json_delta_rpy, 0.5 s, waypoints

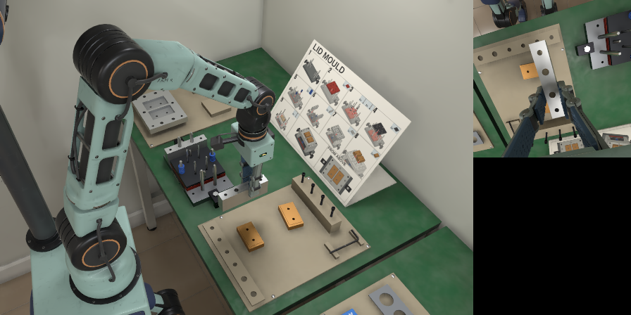R 405 126 158, 0 0 -100, -17 99 0, 23. Base. Camera 115 -566 1059, 23 64 -73, 94 -33 1

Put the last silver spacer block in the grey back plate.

{"arm": {"position": {"x": -48.7, "y": 144.1, "z": -11.3}, "rotation": {"roll": 0.3, "pitch": 0.2, "yaw": 0.1}, "grip": 0.07}, "base": {"forward": 0.0, "left": -0.1, "turn_left": 0.0}}
